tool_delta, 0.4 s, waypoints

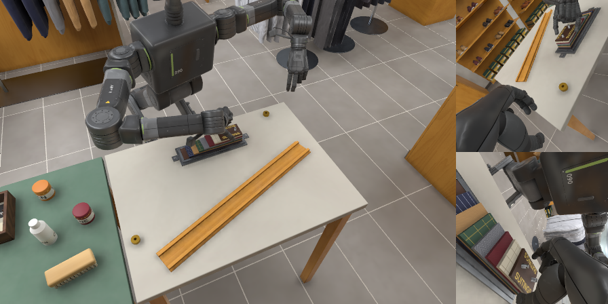R -2 808 788, 49 84 21, -38 -1 92, 45, tips 15 6 124, 15 88 126, 6 44 74, -10 41 65, -21 38 59. L 249 770 1011, 0 100 0, 9 0 100, 41, tips 15 -18 124, 24 -75 125, 6 -75 125, -10 -40 66, -21 -39 60. Base. Camera 872, 0 76 65, 100 0 0

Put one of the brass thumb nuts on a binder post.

R505482454509499512500t500501500i500500500m500500501r500500501l500500500 L500500500500500500501t500500500i500500500m500500500r500500500l500499500 B500500500
